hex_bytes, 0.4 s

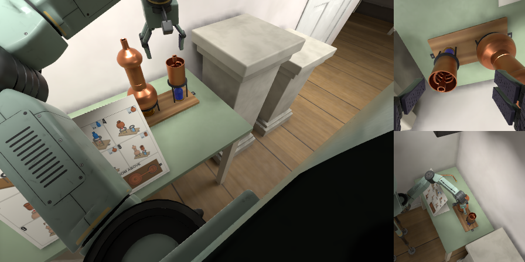R -104 276 535, -9 96 26, -95 0 -32, 96. Base. Camera 588, 0 81 59, 100 0 0

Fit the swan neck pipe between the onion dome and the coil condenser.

939C5073E803820831328800800800
